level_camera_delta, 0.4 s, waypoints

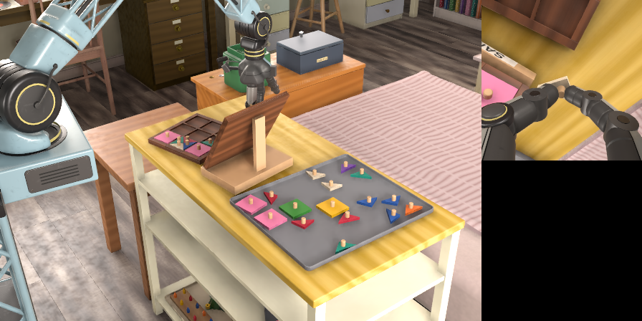R 17 877 1782, 1 100 0, 30 -1 95, 6, tips 0 -16 176, 30 126 156, 0 13 179, -30 126 156. Base. Camera 983, -2 51 86, 100 4 0

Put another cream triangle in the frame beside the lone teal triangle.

R408520474500500501494t500507497i500502498m500489496r500502497 B500500500
